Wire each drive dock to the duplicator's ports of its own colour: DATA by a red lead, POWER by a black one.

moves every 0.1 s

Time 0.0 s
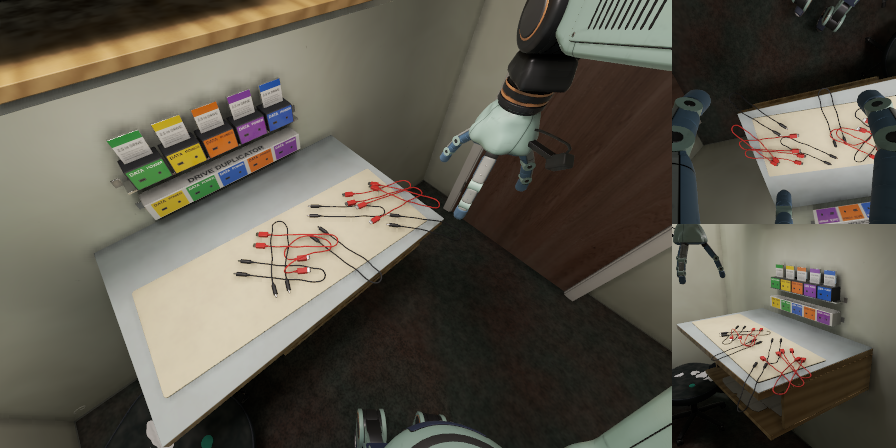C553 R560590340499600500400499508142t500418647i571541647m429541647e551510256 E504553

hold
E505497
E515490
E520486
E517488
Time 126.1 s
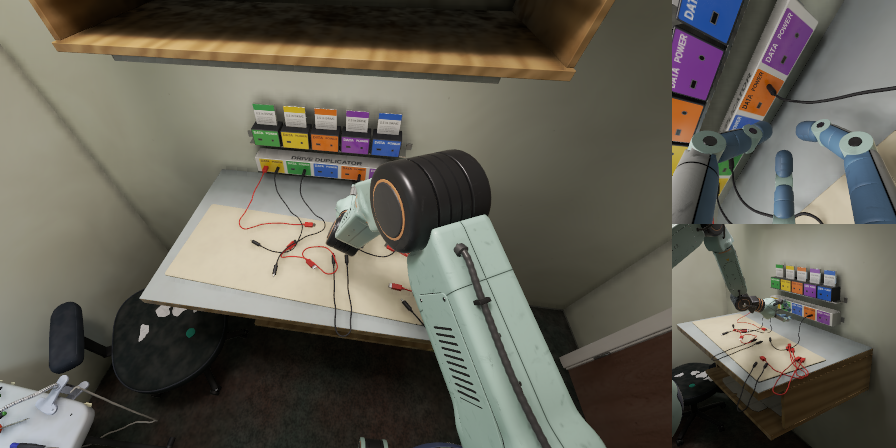C550 R512655406516541590493591460027t500479647i519511647m482510647e522557307 E508550

B501504500
B503510500
B505517500
B506522500
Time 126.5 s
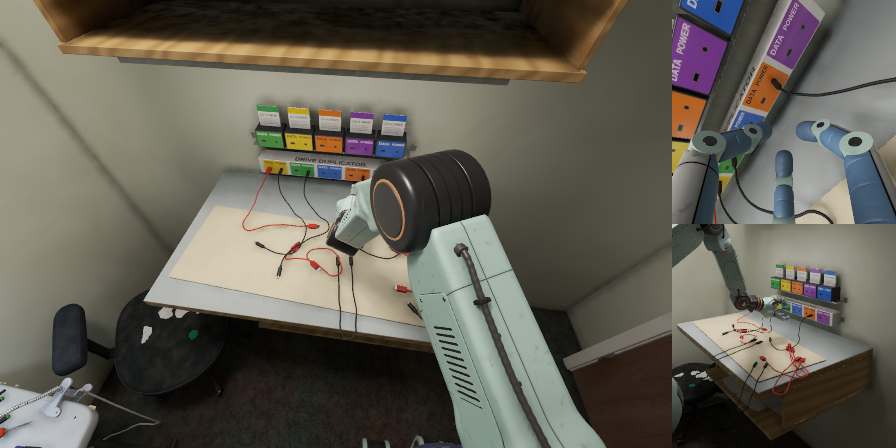C550 R512655406515541590493591460027t500479647i519511647m482510647e523557306 E508550

B507527500
B508530500
B509533500
B509535500
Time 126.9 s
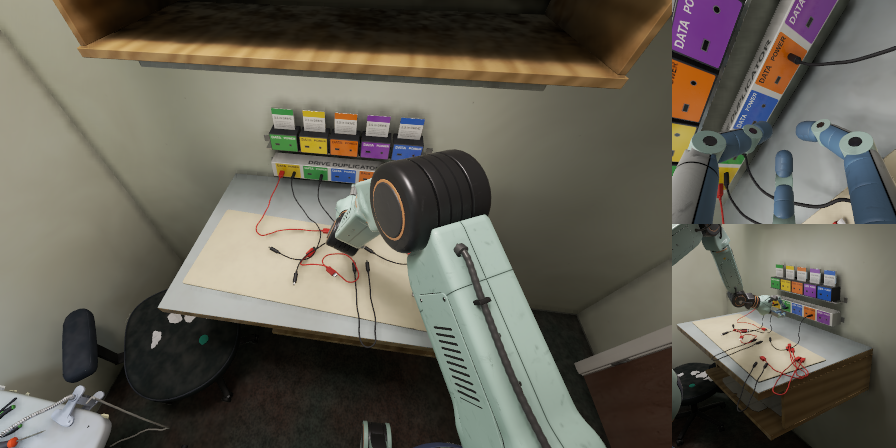C550 R512655406515541590493591460027t500479647i519511647m482510647e524557306 E508550

B509536500
B509534500
B509532500
B508528500
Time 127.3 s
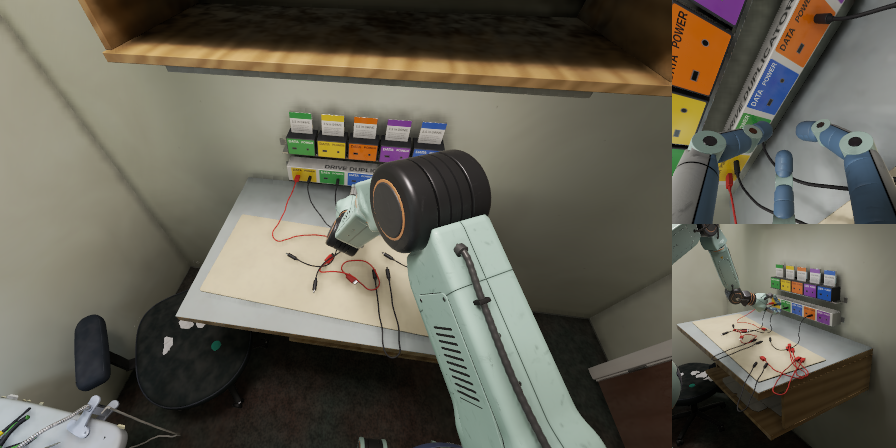C550 R512655406516541590493591460027t500479647i519511647m482510647e524557306 E508550

B507525500
B505520500
B504514500
B502508500
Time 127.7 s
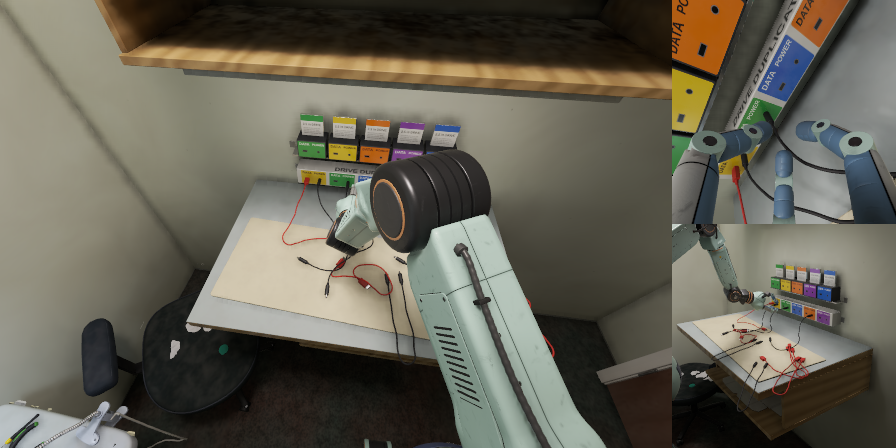C550 R513655406516541590493591460027t500479647i519511647m482510647e523557306 E508550

hold
hold
hold
hold
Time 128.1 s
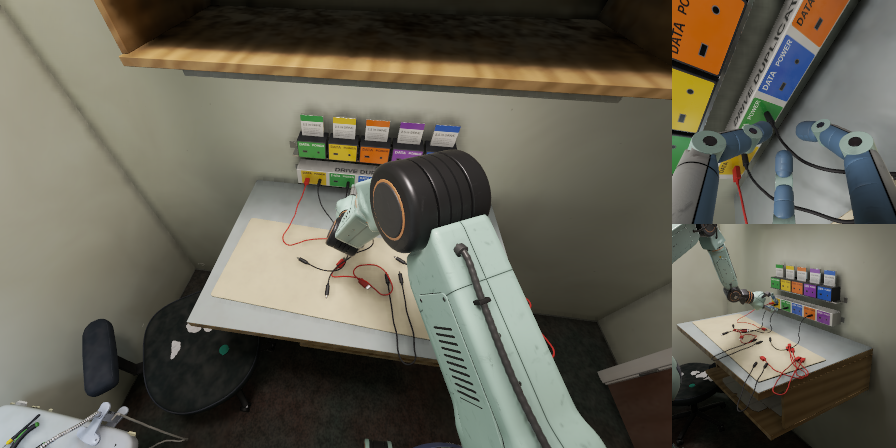C550 R512655406516541590493591460027t500479647i519511647m482510647e522557307 E508550

hold
R497500492498507503500t500502499i498498499m502499499
R494500484496514505500t500509496i489494495m511494495
R492500480496517506500t500505498i494497497m506497497
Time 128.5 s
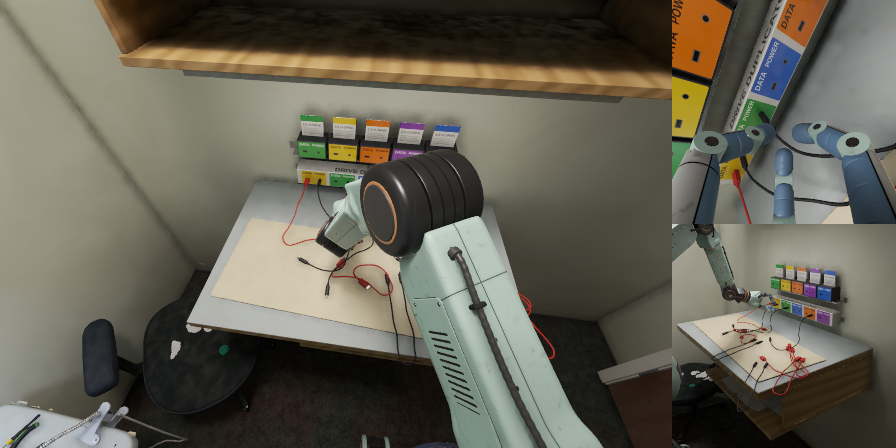C550 R511655401525545586483589458014t500484645i513508644m488507644e519556305 E508550

R492500480496517506500t500512495i485492492m515491492
R492500481495517506500t500498502i504502503m496502503
R493500481495517506500t500502499i497498499m503498499
R493500481495518506500t500494504i507504505m492505505
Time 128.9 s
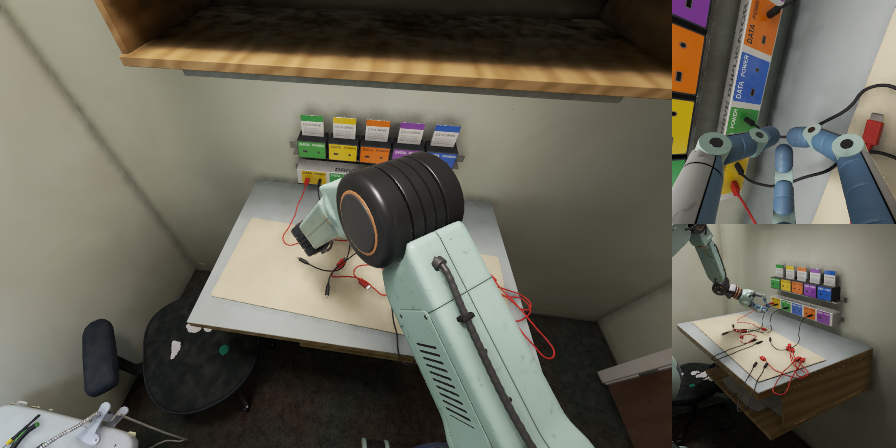C550 R508656392541553574464584459007t500487644i510506643m491505643e513554301 E508550

R493500481495518506500i505503503
R493501481495517507500t500496502
R493501481495517507500
R494500481495517506500
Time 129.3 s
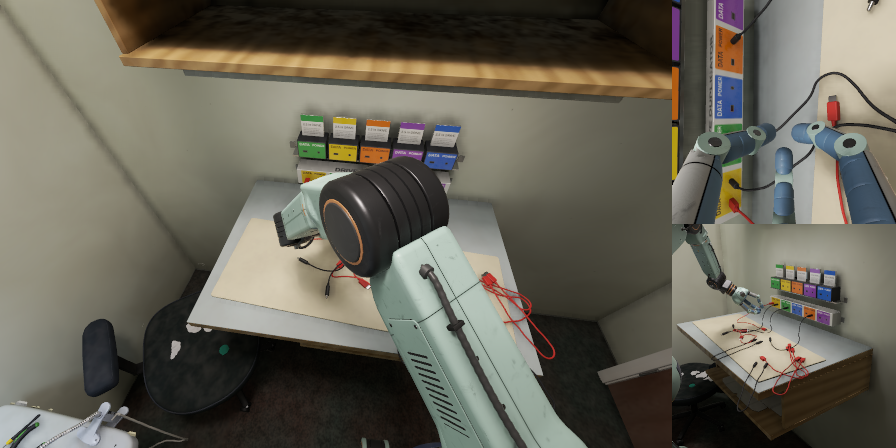C550 R505656384552563558446577465019t500483646i515509647m485509647e509554299 E508550

R494501481495517506500
R493501481495517506500
R493501481495517506500
R494501481495517506500
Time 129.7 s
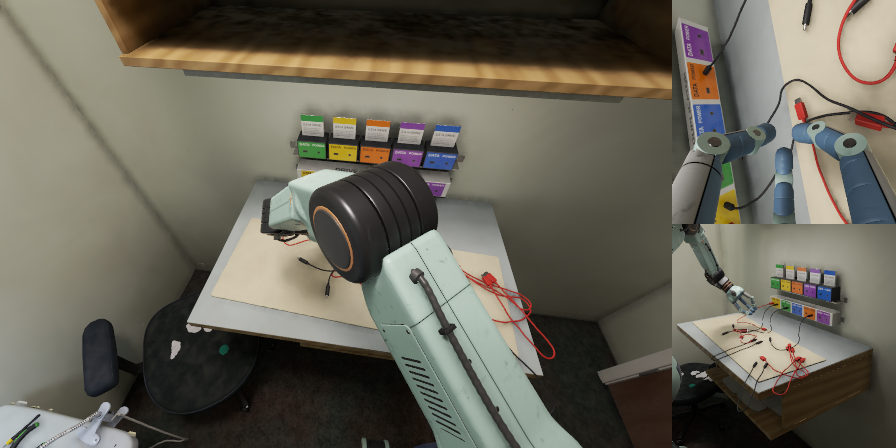C550 R502657375558571540432569475019t500482646i515509647m485509647e506555298 E508550

R495501482495517506500
R494500482495517507500
R494500481495517507500
R494501481495517506500
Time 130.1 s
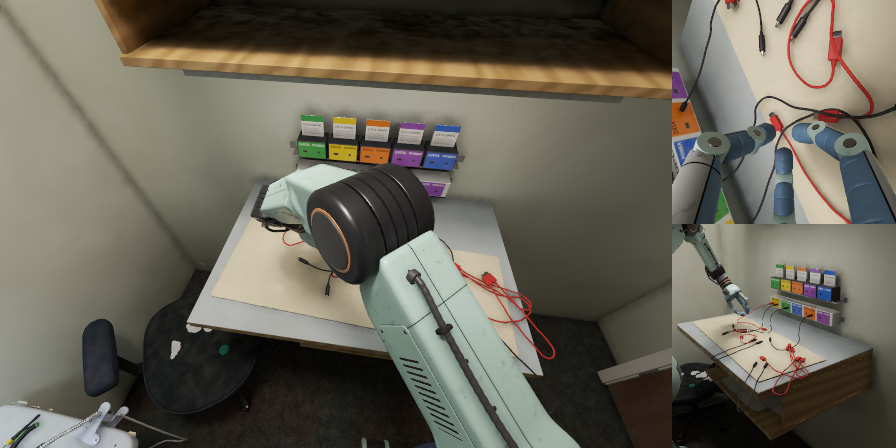C550 R500657366558579519421561490019t500482646i515509647m485509647e505556298 E508550

R495502481495517506500
R495504482495517506500
R496506482495516506500
R499511483496516506500
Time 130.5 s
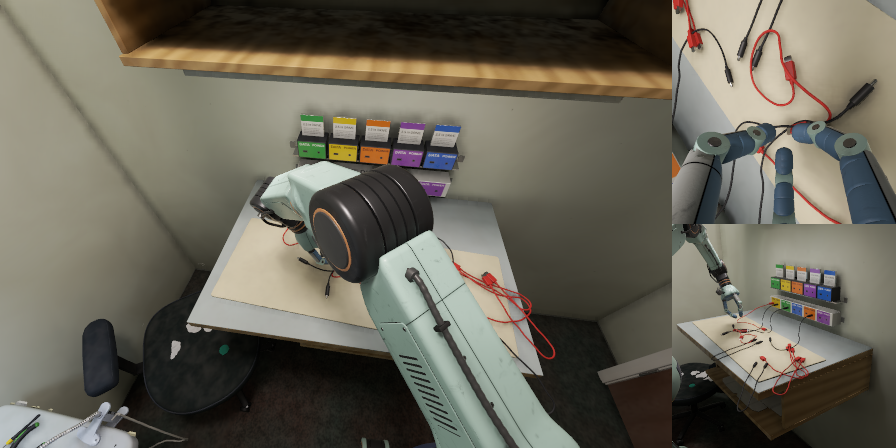C550 R497659357553585500415553506019t500482646i515509647m485509647e506557299 E508550

R501516484496514505500
R504521489498508503500
R505522495
R504514499
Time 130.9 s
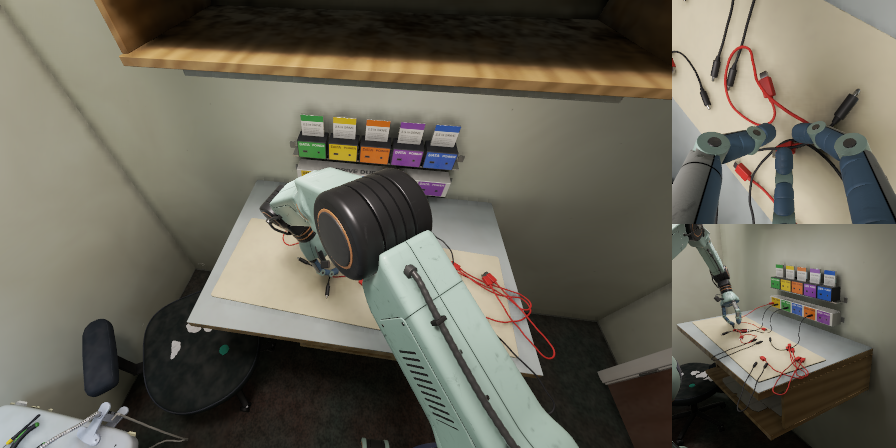C550 R499668353550586493415550513019t500482646i515509647m485509647e507560301 E508550

hold
hold
hold
R502506497499498500500
R503512494499495500500
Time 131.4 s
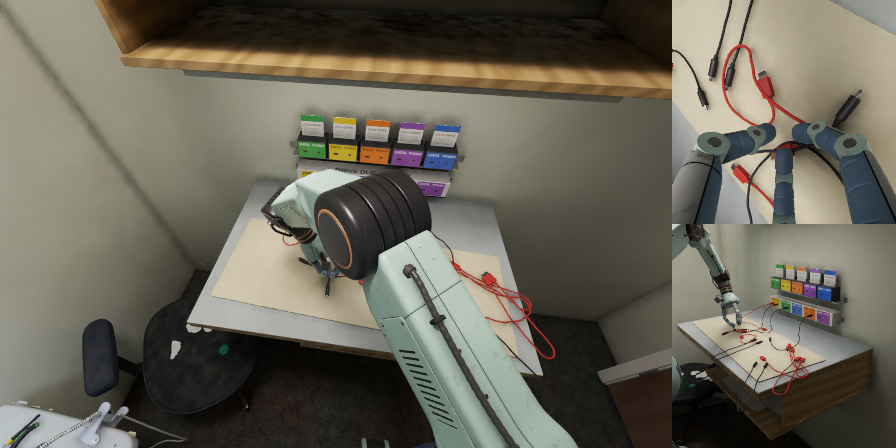C550 R499669353550586493414550512019t500482646i515509647m485509647e507561302 E508550

R504514492500494500500
R504513493501495500500
R504512496500497500500
R504510498
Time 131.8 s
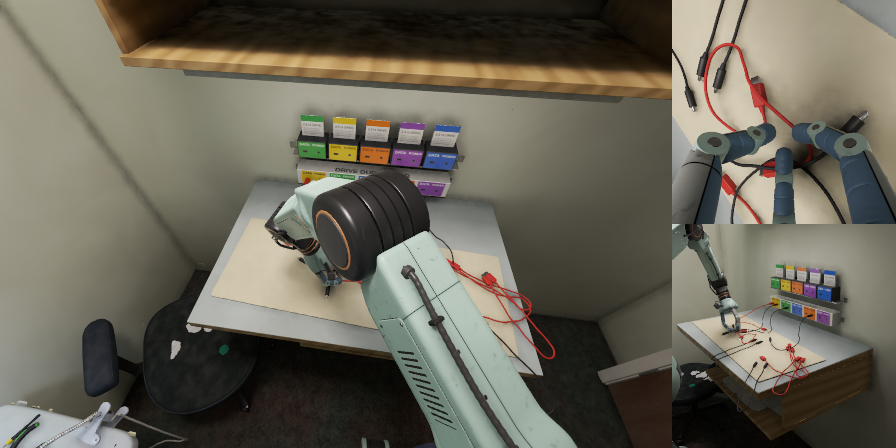C550 R501675350550586496414550506019t500482646i515509647m485509647e506561302 E508550

R505509499
R505507500
R503504500
hold
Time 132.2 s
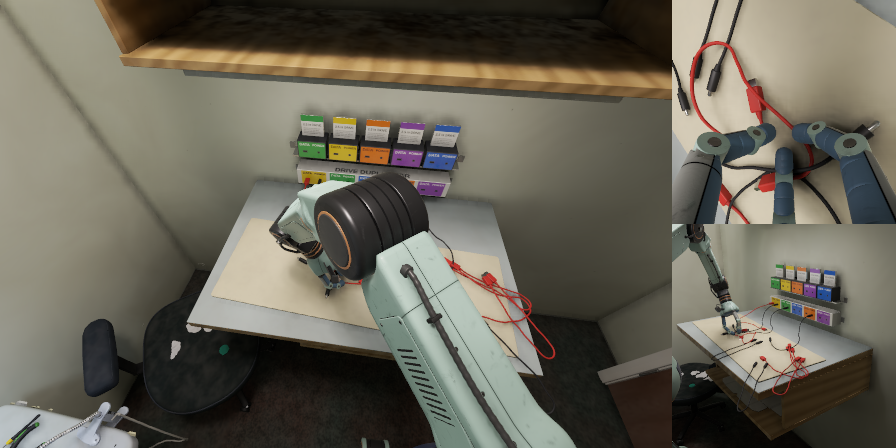C550 R503678350550586496414550506019t500482646i515509647m485509647e507562302 E508550

hold
hold
R500495500t500495500i506503500m494503499
R500489500i507503500
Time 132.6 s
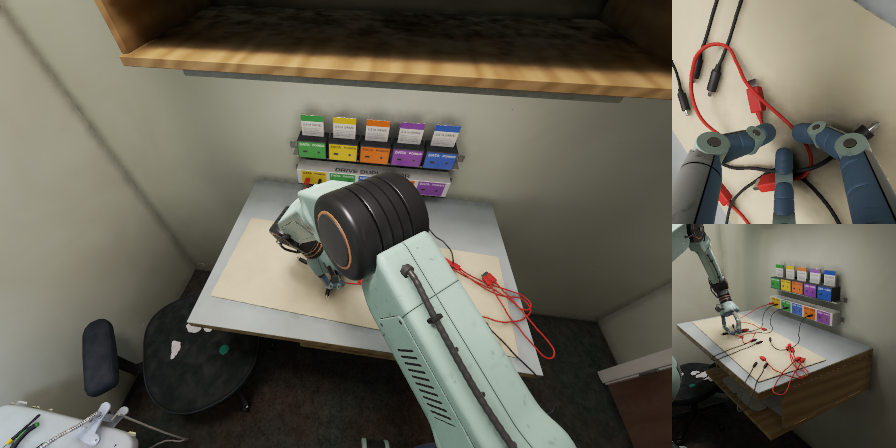C550 R503677350550586496414550506021t500481646i516510647m484509647e507561302 E508550

R500485498i505502500m495503500
R500485496i501501500m499501500
R500486496
R499490496i499500500
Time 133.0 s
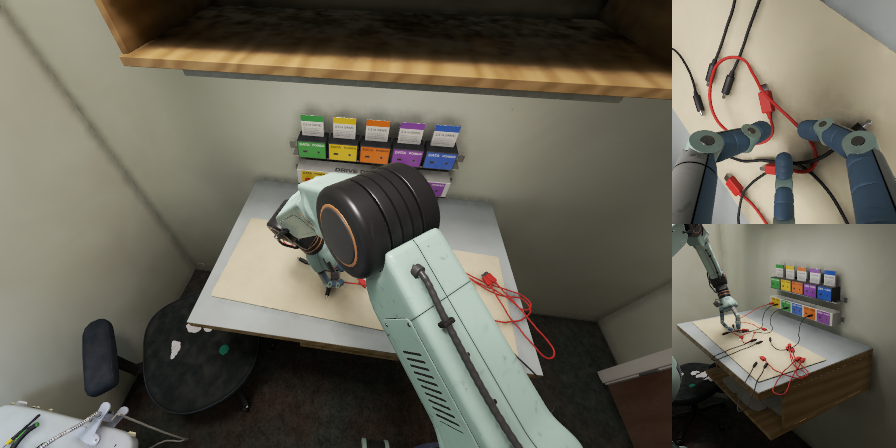C550 R503671348550586496414550506030t500478646i520512647m480512646e508557300 E508550

R499495498
R500499499
hold
R500500500
R501501500t500503500i498498500m503498500
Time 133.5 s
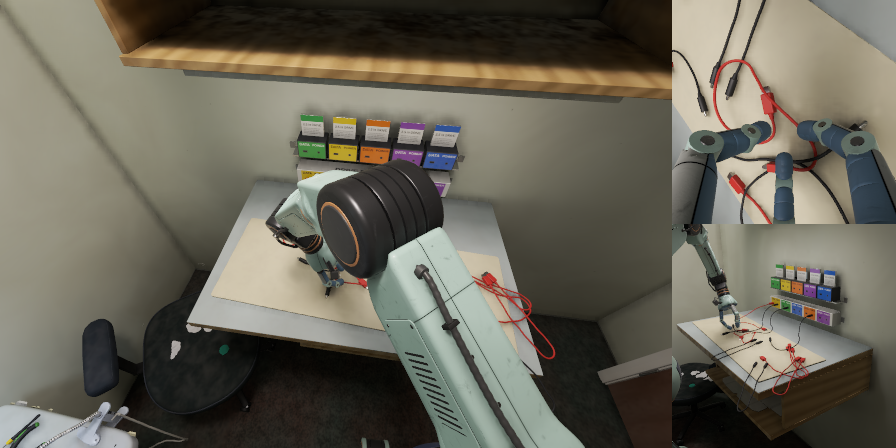C550 R502669348550586496414550506029t500478646i520512647m480512646e508555299 E508550

R504505498500502500500t500506498i492495497m507496497
R508510497500505500500t500502500i498499500m502499500
R508511497500506500500t500507498i491495496m508495497
R506510497500505500500t500498501i502501501m497501502
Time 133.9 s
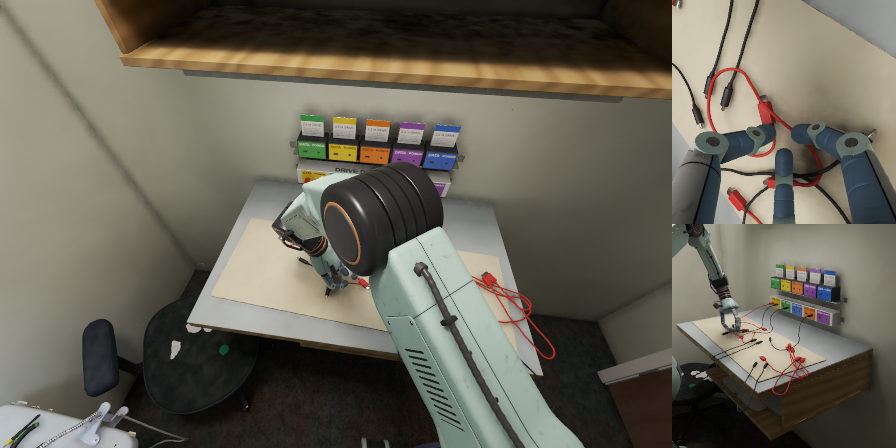C550 R505673347550586493414550512015t500484645i513507644m487508644e509557301 E508550

R503510498t500498501m498501502
R501511499
R500510500
R499509500
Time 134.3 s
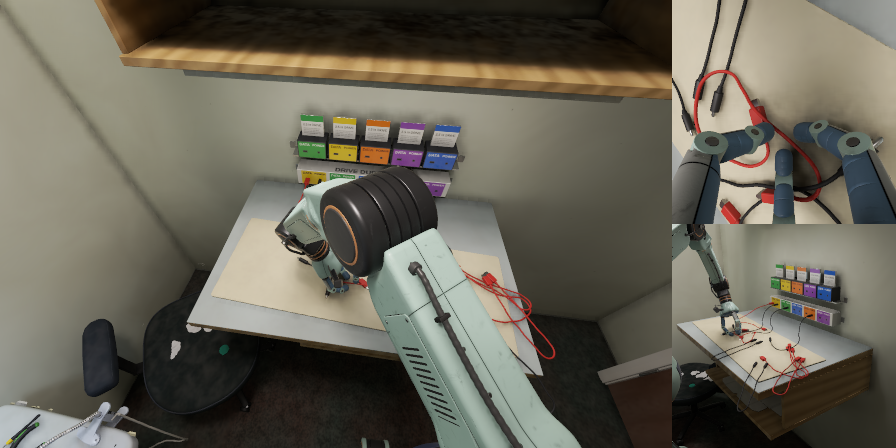C550 R506678346550586492415551513023t500481646i517510646m483510647e508560302 E508550

hold
R500502500
Rm499502500
Ri501502501
Rt500496500i490495500m510496500
Ri482491492m518491492
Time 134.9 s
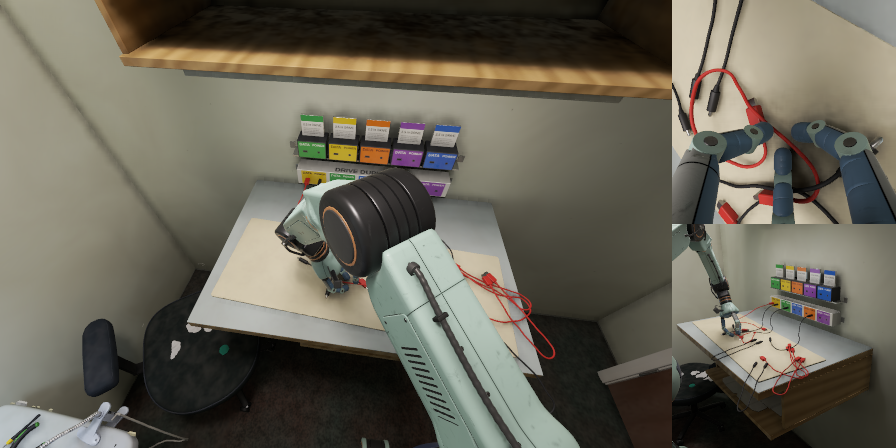C550 R506678346550586492415550513017t500479646i513506646m487506646e508561303 E508550

Ri484492492m516492492
Rm510495493
R500500500m509497495
Rt500501500
hold
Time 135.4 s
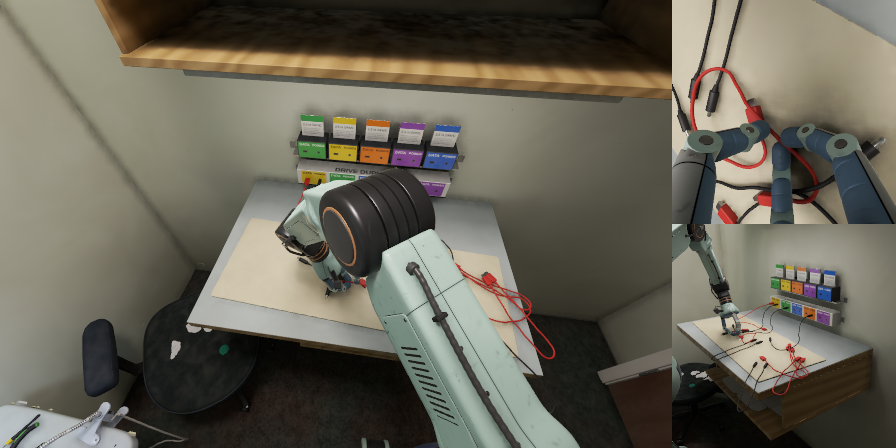C550 R506679346550586492415550513010t500476647i508501643m493501643e508561303 E508550

hold
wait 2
R501496496500501501500
R503491492500503501500
R506491489500506500500
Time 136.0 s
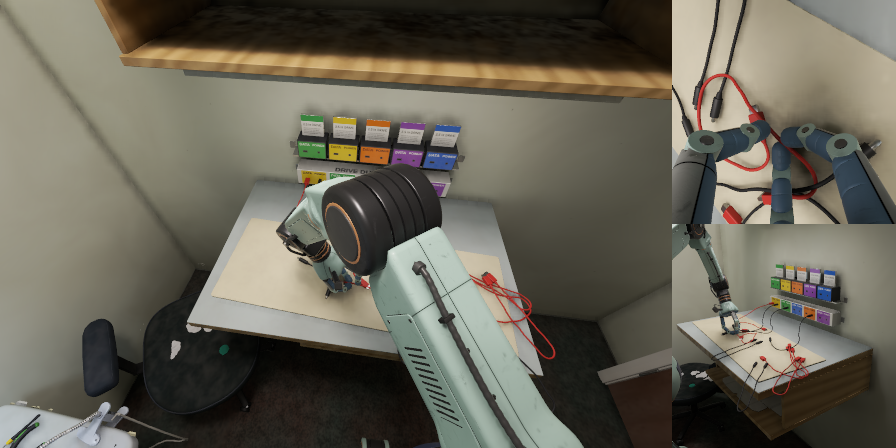C550 R507676344549587491415550516010t500476647i508501643m493501643e509558302 E508550

R509495488500509500500
R511497489500510500500
R512498489500510500500
R513499489500510500500
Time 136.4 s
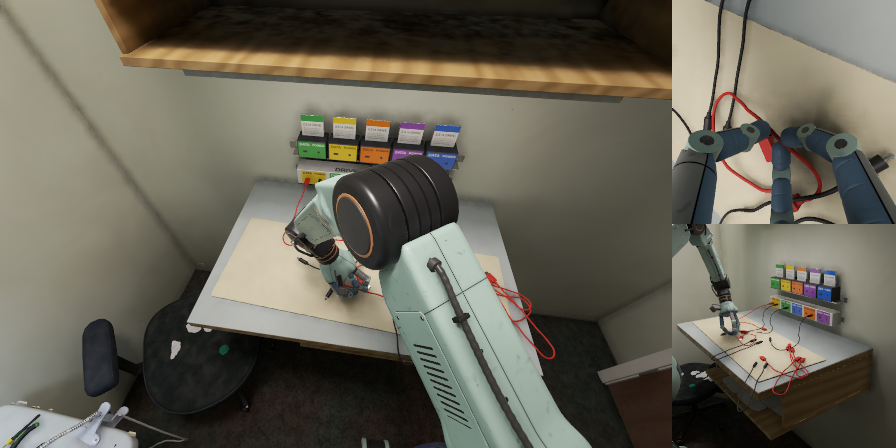C550 R511675339547587484418550528010t500477647i508501643m493501643e512555301 E508550

R512500489499510500500
R512500489499510500500
R511500490500509499500
R506500494500505500500
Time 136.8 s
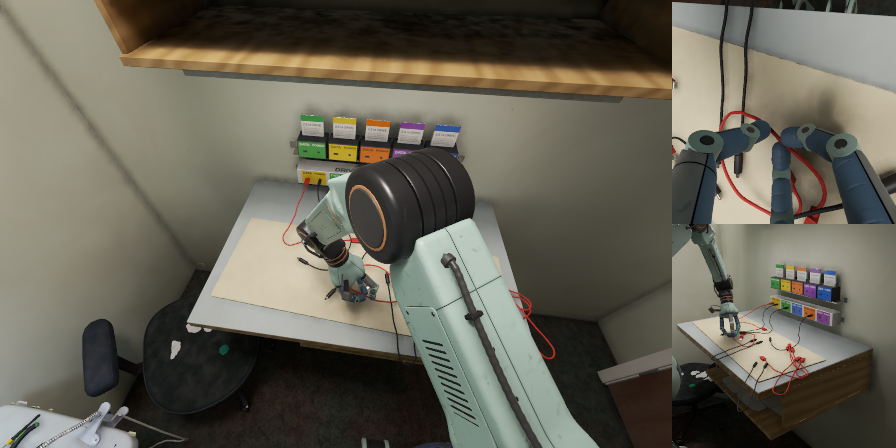C550 R516675334545587478423550539010t500477647i508501643m493501643e515553302 E508550

R502500498500502500500
hold
hold
hold
hold
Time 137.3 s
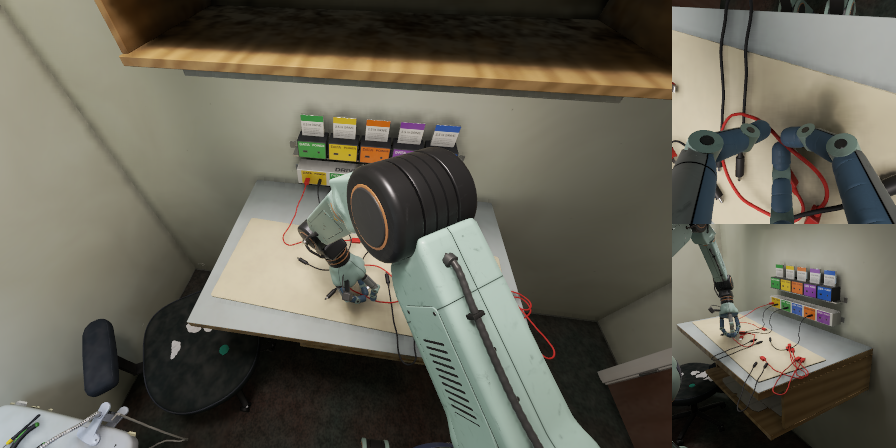C550 R516675334545587477423550539010t500477647i508501643m493501643e516553302 E508550

R498496501500496500500
R496492502500493500500
R496493501500488500500
R497497500500483500500
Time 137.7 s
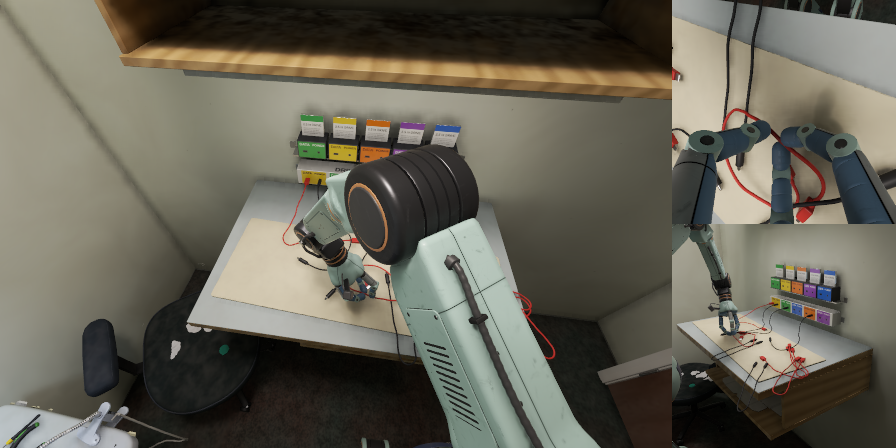C550 R515673335547587482419550531010t500477647i508501643m493501643e515551300 E508550

R498499499500481500500
R499498499500481500500
R499498499499481500500
R499499499499481500500
